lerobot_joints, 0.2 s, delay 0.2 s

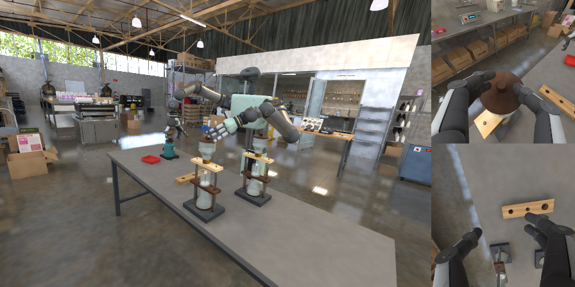R joints 115 21 -130 69 -69 33 -39, 654 -239 332, -1 1 -100, -99 10 1, 76, tips 0 -47 145, 23 46 146, 0 46 147, -23 101 131. L joints 55 41 -25 89 -68 -12 150, 730 187 441, 62 -60 -50, -73 -68 -8, 38, tips 0 27 145, 23 -22 146, 0 -29 147, -23 -98 133. Torso joints 825. Base. Camera 1399 808 640, -73 -63 -25, -67 74 7
{"right_j1.pos": 114.7, "right_j2.pos": 21.4, "right_j3.pos": -130.4, "right_j4.pos": 68.6, "right_j5.pos": -69.4, "right_j6.pos": 33.0, "right_j7.pos": -39.1, "right_grip.pos": 60, "right_thumb_x.pos": 0.0, "right_thumb_y.pos": -47.5, "right_thumb_z.pos": 144.7, "right_index_x.pos": 23.0, "right_index_y.pos": 46.0, "right_index_z.pos": 146.4, "right_middle_x.pos": 0.0, "right_middle_y.pos": 45.9, "right_middle_z.pos": 146.6, "right_ring_x.pos": -23.0, "right_ring_y.pos": 100.8, "right_ring_z.pos": 130.9, "left_j1.pos": 54.6, "left_j2.pos": 40.7, "left_j3.pos": -24.7, "left_j4.pos": 89.2, "left_j5.pos": -67.9, "left_j6.pos": -11.8, "left_j7.pos": 150.2, "left_grip.pos": 30, "left_thumb_x.pos": 0.0, "left_thumb_y.pos": 26.9, "left_thumb_z.pos": 144.8, "left_index_x.pos": 23.0, "left_index_y.pos": -21.6, "left_index_z.pos": 145.9, "left_middle_x.pos": 0.0, "left_middle_y.pos": -28.7, "left_middle_z.pos": 146.5, "left_ring_x.pos": -23.0, "left_ring_y.pos": -98.2, "left_ring_z.pos": 133.1, "t1.pos": 824.8, "forward.pos": 0.0, "left.pos": 0.0, "turn_left.pos": 0.0}

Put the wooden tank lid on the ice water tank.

{"right_j1.pos": 114.7, "right_j2.pos": 21.4, "right_j3.pos": -130.4, "right_j4.pos": 68.6, "right_j5.pos": -69.4, "right_j6.pos": 33.0, "right_j7.pos": -39.1, "right_grip.pos": 61, "right_thumb_x.pos": 0.0, "right_thumb_y.pos": -47.9, "right_thumb_z.pos": 144.7, "right_index_x.pos": 23.0, "right_index_y.pos": 46.3, "right_index_z.pos": 146.3, "right_middle_x.pos": 0.0, "right_middle_y.pos": 46.0, "right_middle_z.pos": 146.5, "right_ring_x.pos": -23.0, "right_ring_y.pos": 102.6, "right_ring_z.pos": 129.2, "left_j1.pos": 51.3, "left_j2.pos": 46.2, "left_j3.pos": -19.8, "left_j4.pos": 98.4, "left_j5.pos": -71.4, "left_j6.pos": -9.5, "left_j7.pos": 156.4, "left_grip.pos": 36, "left_thumb_x.pos": 0.0, "left_thumb_y.pos": 33.7, "left_thumb_z.pos": 144.8, "left_index_x.pos": 23.0, "left_index_y.pos": -31.6, "left_index_z.pos": 146.3, "left_middle_x.pos": 0.0, "left_middle_y.pos": -31.9, "left_middle_z.pos": 146.7, "left_ring_x.pos": -23.0, "left_ring_y.pos": -102.5, "left_ring_z.pos": 129.0, "t1.pos": 824.8, "forward.pos": 0.0, "left.pos": 0.0, "turn_left.pos": 0.0}
